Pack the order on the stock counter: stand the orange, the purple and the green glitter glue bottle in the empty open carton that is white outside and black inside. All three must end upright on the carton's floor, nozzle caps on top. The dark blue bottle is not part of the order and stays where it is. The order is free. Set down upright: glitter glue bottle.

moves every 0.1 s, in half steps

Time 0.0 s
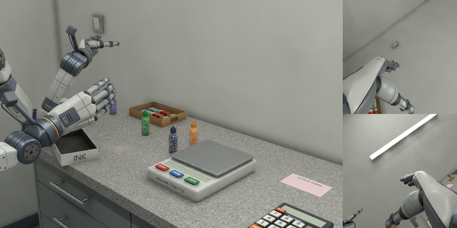C519 R446571503510492599590458487096t515488623i521606624m504606625r487607622l472604602e374591411 L443561629577488563563502423096t515512623i521394624m504394625r487393622l472396602e385624586

Lt500499500i500501500m500501500r500501500l500501500
L505504498503502504500t500489501i500512501m500512500r500512500l500509505
L511510494506506507500t500488501i500514501r500512500l500508504
L520516490509512513500t500486501i500513500m500512500r500512500
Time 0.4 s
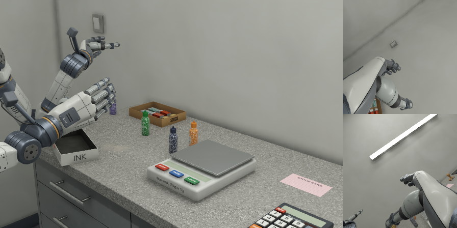C519 R446571503510492599590458487096t515488623i521606624m504606625r487607622l472604602e374591411 L444563628579489560561506421080t515501624i521408625m504405625r487405622l472405607e383624587

L528520487511516519500t500487500i500511500m500512500r500512500l501511503
L534524485514518522500t500495500i500505500m500510500r500510500l500506502
L538526485515520525500t500495500i500504500m500505500r500505500l500505501
L539526483517520526500m500499500r500502500l499500499
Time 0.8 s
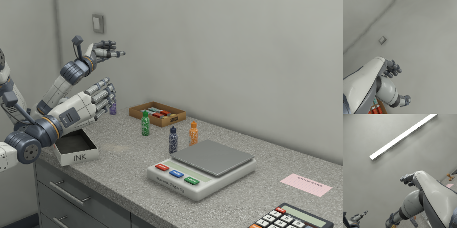C519 R446571503510492599590458487096t515488623i521606624m504606625r487607622l472604602e374591411 L452568624588498547546524415061t515492625i521416625m504415625r488415622l473417611e377625590

L539526483517520526500t500492500i500504500m500500499l499498499e471492533
L539526483517520526500t500499500i500502500m500502500l499497498
L539526483517522526500t500494500i500504500m500504500l499496498
L539528483515522525500t500502500i500499500m500501500l499496498
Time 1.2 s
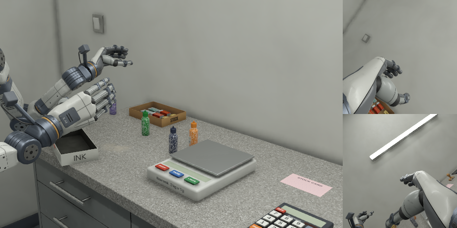C519 R446571503510492599590458487096t515488623i521606624m504606625r487607622l472604602e374591411 L461574620594510533526542413053t515486625i521419625m504417625r488416622l473417611e372623597

L539526483515520525500i500498500l499496498
L539526483517520526500t500504500m500499500l499497498
L539526483517522526500l499497498e493474539
L539526483515520525500l499497498e497472539
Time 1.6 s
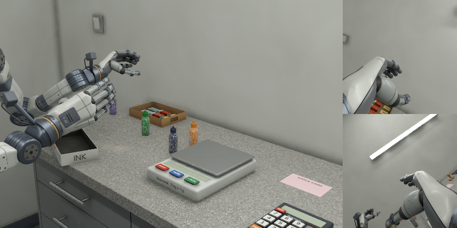C519 R446571503510492599590458487096t515488623i521606624m504606625r487607622l472604602e374591411 L470581616595525521504556417058t515490625i521417625m504416625r488416622l473418611e370619604

L541526484517520526500l499496498
L542524482517522526500l499496498
L542524482517522526500l499496498
L539526483517520526500l499497498
